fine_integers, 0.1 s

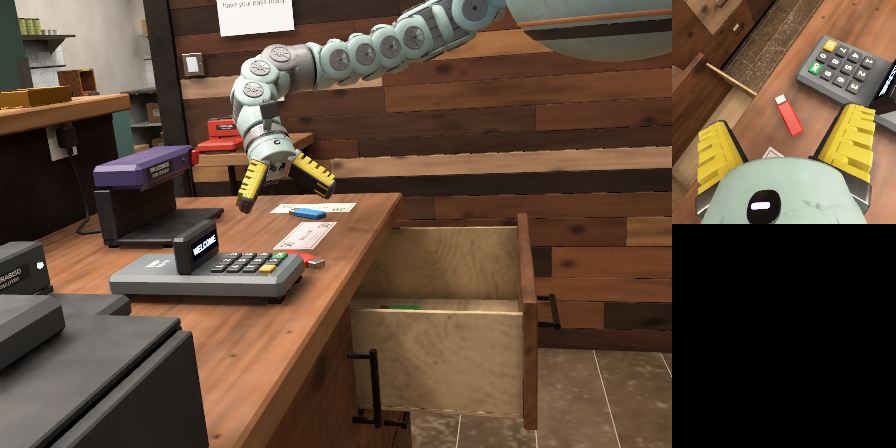R 189 475 304, -71 7 -70, 9 100 1, 87. Camera -639 874 513, 84 -48 -26, -51 -86 -8
18921,47494,30436,-1045,-23438,-513,8699

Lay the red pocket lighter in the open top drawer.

18919,47502,29442,-1059,-23438,-514,8700
